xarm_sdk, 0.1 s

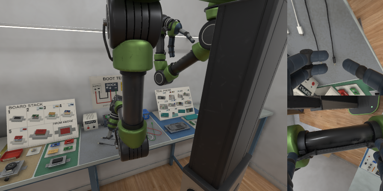R 262 -211 1517, -53 -2 -85, 85 -1 -53, 126, tips 0 -75 146, 12 74 147, -12 74 147. L 443 137 986, 30 -7 -95, -53 81 -23, 21, tips 0 20 130, 12 -18 131, -12 -18 131. Base. Camera -228 422 1525, 74 -57 -35, -61 -80 2
right.set_servo_cartesian([261.7, -211.4, 1517.3, -148.3, 1.1, 90.3])
right.set_gripper_position(850)
right.move_thumb(0.0, -74.8, 145.6)
right.move_index(11.5, 73.6, 146.7)
right.move_middle(-11.5, 73.6, 146.7)
left.set_servo_cartesian([443.3, 137.4, 985.9, -166.6, 11.7, -144.0])
left.set_gripper_position(139)
left.move_thumb(0.0, 19.8, 129.6)
left.move_index(11.5, -18.0, 130.7)
left.move_middle(-11.5, -18.0, 130.7)
base.move(0.0, 0.0, 0.0)

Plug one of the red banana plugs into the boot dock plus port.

right.set_servo_cartesian([262.0, -211.3, 1517.3, -148.2, 1.1, 90.3])
left.set_servo_cartesian([443.6, 137.2, 985.8, -166.7, 11.7, -144.0])
left.set_gripper_position(140)
left.move_thumb(0.0, 19.7, 129.9)
left.move_index(11.5, -18.2, 130.7)
left.move_middle(-11.5, -18.2, 130.7)
base.move(3.7, -3.7, -0.3)
